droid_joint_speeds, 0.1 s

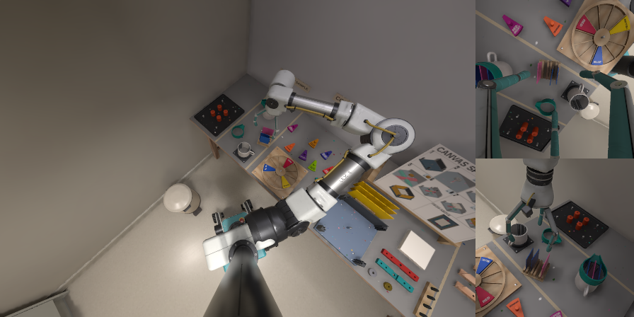R joints -20 123 36 118 119 -82 -73, 492 -348 1035, 0 0 -100, -44 90 0, 120, tips 0 -66 200, 58 34 200, -57 34 200. Torso joints 284. Base. Camera 108 -29 1783, 34 -12 -93, -35 -94 0

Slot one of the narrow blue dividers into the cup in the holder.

[-0.17, -0.12, -0.03, 0.14, -0.29, 0.18, -0.58, 0.42, 0.000, 0.038, 0.000, -0.042, -0.018, 0.000, 0.040, -0.018, 0.000, 0.000, 0.000, 0.000, 0.00]
